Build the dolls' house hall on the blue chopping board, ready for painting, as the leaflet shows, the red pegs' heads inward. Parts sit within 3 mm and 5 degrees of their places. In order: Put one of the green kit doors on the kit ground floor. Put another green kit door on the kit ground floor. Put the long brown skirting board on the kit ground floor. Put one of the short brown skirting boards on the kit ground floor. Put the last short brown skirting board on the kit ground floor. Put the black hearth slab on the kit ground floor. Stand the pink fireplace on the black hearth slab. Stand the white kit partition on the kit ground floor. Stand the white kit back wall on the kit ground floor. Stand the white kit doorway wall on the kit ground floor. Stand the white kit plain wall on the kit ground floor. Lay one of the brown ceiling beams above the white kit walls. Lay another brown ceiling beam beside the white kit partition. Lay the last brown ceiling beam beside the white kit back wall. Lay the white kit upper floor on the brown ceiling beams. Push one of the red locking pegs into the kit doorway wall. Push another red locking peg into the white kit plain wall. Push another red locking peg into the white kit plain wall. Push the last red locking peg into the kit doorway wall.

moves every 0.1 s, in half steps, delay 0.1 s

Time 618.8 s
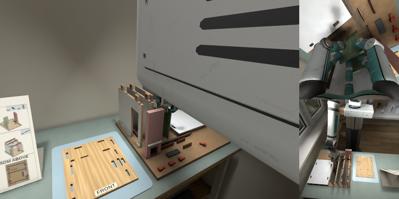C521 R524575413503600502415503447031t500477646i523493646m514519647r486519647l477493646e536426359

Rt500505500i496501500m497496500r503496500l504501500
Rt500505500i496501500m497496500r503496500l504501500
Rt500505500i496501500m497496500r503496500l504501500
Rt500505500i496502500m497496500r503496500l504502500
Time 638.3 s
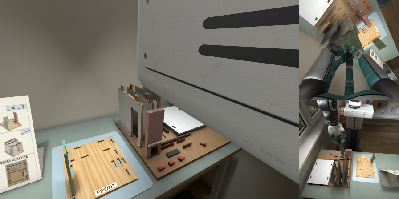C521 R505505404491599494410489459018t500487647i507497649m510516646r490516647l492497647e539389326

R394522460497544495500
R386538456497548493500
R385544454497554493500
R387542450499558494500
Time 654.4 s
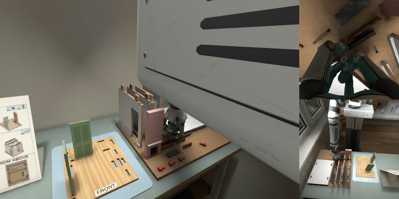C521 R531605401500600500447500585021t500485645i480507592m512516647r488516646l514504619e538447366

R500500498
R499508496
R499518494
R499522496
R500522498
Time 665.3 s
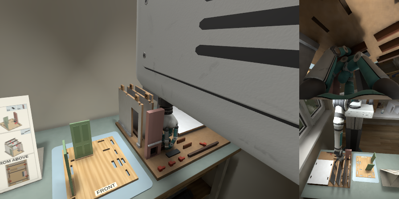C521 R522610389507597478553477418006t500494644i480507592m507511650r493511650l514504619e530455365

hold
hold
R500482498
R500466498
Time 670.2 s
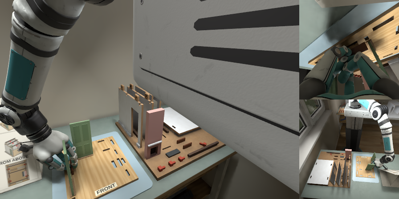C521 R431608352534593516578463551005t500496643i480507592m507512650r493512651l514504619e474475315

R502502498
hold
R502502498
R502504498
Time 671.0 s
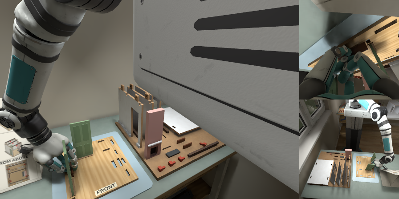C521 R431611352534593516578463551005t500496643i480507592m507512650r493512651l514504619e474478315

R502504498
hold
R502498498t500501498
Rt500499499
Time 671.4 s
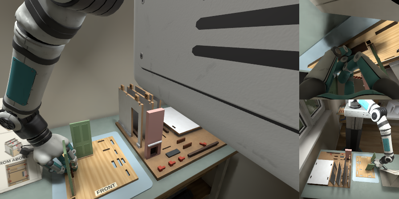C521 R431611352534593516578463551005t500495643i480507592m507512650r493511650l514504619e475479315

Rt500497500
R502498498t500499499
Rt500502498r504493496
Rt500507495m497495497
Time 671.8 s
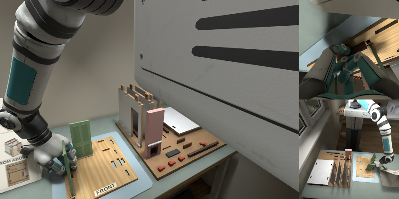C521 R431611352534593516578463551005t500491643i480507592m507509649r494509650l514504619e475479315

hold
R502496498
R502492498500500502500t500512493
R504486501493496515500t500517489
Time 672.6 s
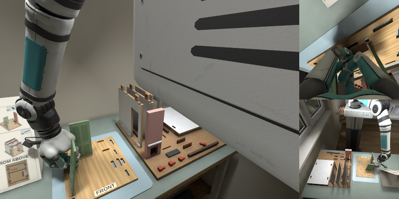C521 R432608352517598510581480556007t500501640i480507592m507515651r494515651l514504619e475465319

hold
hold
hold
R502496498501500496500
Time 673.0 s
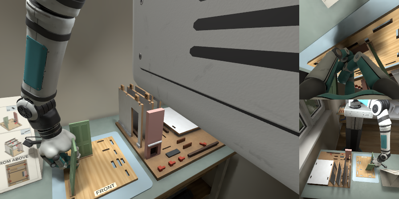C521 R432608352517598510581480556008t500502640i480507592m508516651r493516652l514504619e475464319

R501498496503500493500
R499500496505498493500
R501500496503498493500
R501498496503500494500
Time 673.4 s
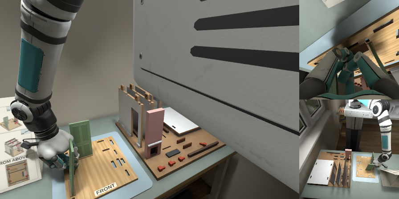C521 R431608352523597512579474556008t500502640i480507592m508516651r493516652l514504619e474467318

hold
hold
hold
R502498500501500496500
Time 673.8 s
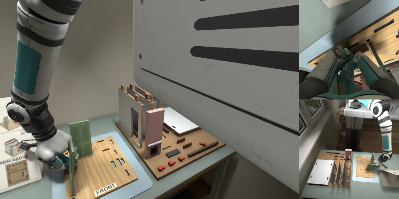C521 R431608351524596513579473555009t500502639i480507592m508516651r493516652l514504619e474468317

R500500498504500491500
R498502498507500487500
R498500498508500489500
hold
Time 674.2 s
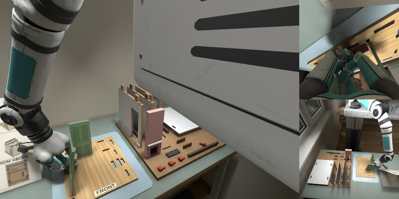C521 R431609351531594517576465554009t500502639i480507592m508516651r493516652l514504619e474473315

R502498498502500498500
hold
hold
hold
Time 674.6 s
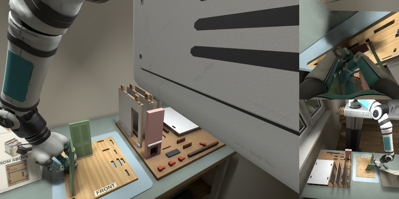C521 R431609351532593518576464554009t500502640i480507592m508516651r493516652l514504619e474474314

R504500499
R504502499
R504502499
R502502498
R502504498
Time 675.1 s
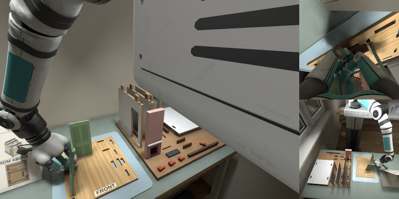C521 R431610351532593518576464554009t500502639i480507592m508516651r493516652l514504619e474475314

R502498498
hold
hold
hold
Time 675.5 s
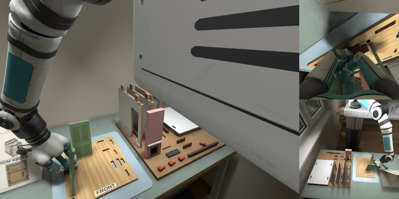C521 R431610351532593518576464554010t500503639i480507592m508517651r493516652l514504619e474475314

hold
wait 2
R504498501
hold
hold
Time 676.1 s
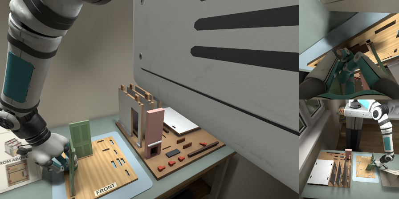C521 R431610351532593518576464554009t500502639i480507592m508517651r493516652l514504619e474475314

R502502498
R502504498
R502498498
hold
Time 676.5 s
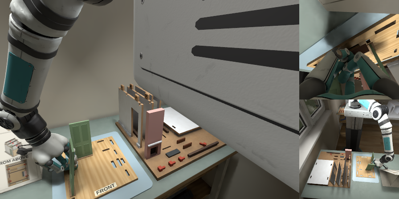C521 R431610351532593518576464554010t500503639i480507592m508517651r493517652l514504619e474475314

hold
hold
hold
hold
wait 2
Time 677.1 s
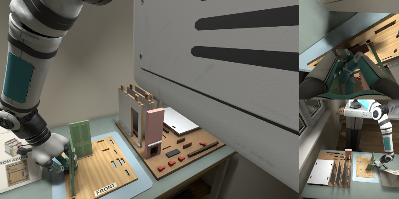C521 R431610351532593518576464554010t500503639i480507592m508517651r493516652l514504619e474475314

hold
R502500498
R502502498
R502504498
R504506499
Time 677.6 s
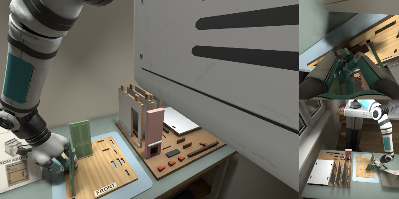C521 R431610351532593518576463554010t500503638i480507592m508517651r493517652l514504619e474475314

R502498498
hold
hold
hold
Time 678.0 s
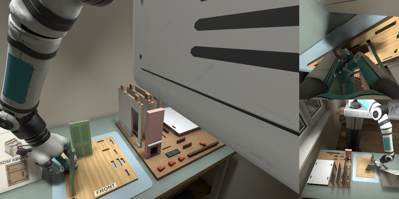C521 R431610351532593518576464554011t500503638i480507592m508517652r493517652l514505619e474475314

hold
hold
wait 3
R504500501
R504502501
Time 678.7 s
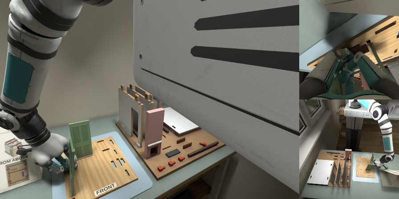C521 R431610351532593518576464554011t500503638i480507592m508517652r493517652l514504619e474475314

R502504498
R502506498
R502498500
hold
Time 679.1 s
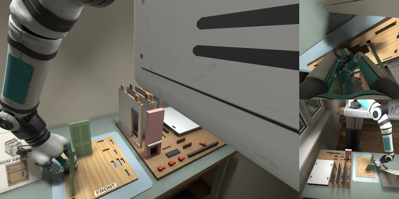C521 R430610351532593518576463554012t500504638i480507592m508517652r493517652l514505619e474476314

hold
R504498499
hold
hold
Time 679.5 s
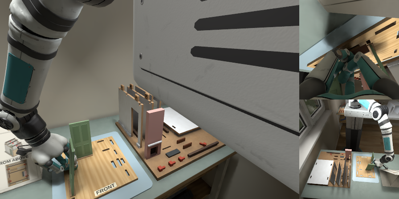C521 R430610351532593518576464554011t500504638i480507592m508517652r493517652l514505619e474475314

hold
hold
R504496499
R504492499
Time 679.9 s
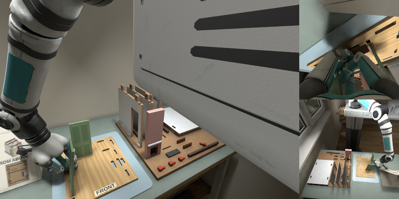C521 R431610351532593518576464554011t500503638i480507592m508517652r493517652l514505619e474475314

R502492500498504500500
R500496498498508500500
hold
hold
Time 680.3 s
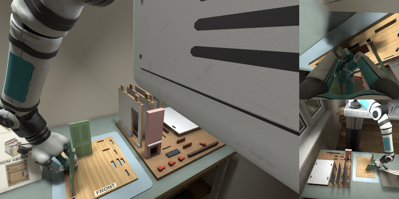C521 R431609351533593516578464551011t500503638i480507592m508517652r493517652l514504619e474475314

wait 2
R502498500
R500498500
R500500500
hold
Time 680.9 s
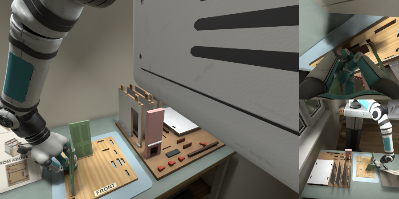C521 R430609351533593516578464551011t500504638i480507592m508517652r493517652l514505619e474476314

R504502499
R504502499
R502504498
R502504500
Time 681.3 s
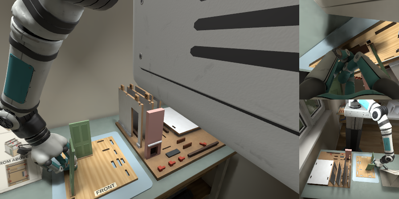C521 R430610351533593516578464551011t500504638i480507592m508517652r493517652l514505619e474477314

R504504499
R504504499
R504504499
R502498498t500494502
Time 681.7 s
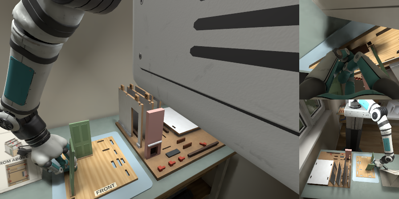C521 R430611351533593516578464551011t500503638i480507592m508517652r493517652l514504619e474478314

Rt500489504
R502498500t500489504
Rt500490502m499493497
R502498498t500498499m500497499r503494497
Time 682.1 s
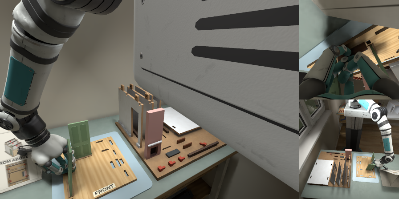C521 R430611351533593516578464551006t500492642i480507592m507511649r493510650l514504619e474478314

Rt500508495m500499500r503497498
hold
hold
Rt500513496
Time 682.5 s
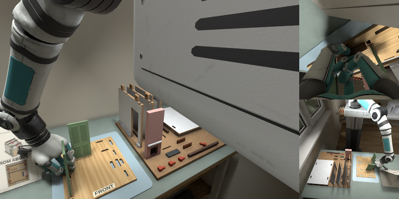C521 R430611351533593516578464551005t500493641i480507592m507510649r493509650l514504619e474478314

Rt500514495
Rt500514495m499497499r502494497
Rt500514492
Rt500512492
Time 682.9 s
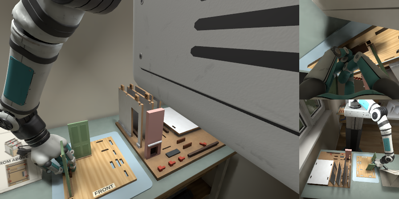C521 R430611351533593516578464551005t500499641i480507592m508514651r493514651l514504619e474478314

Rt500508493r501490496
hold
hold
R504496499
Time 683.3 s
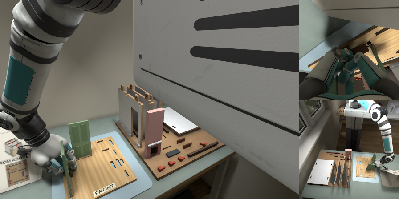C521 R430611351533593516578464551006t500500641i480507592m507515651r493515651l514504619e474478314

R504494499
R502490498t500498499
R498488498t500493502
R498490498t500489503
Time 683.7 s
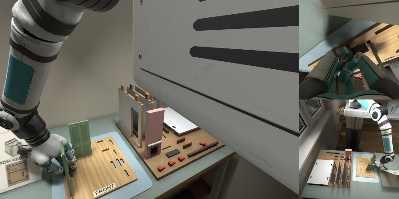C521 R430610351533593516578464551006t500497642i480507592m507513651r492513651l514504619e474477314

Rt500492502m498495498r502493497
Rt500499499m498495498r503495498
Rt500509495m498497499r503496498
hold
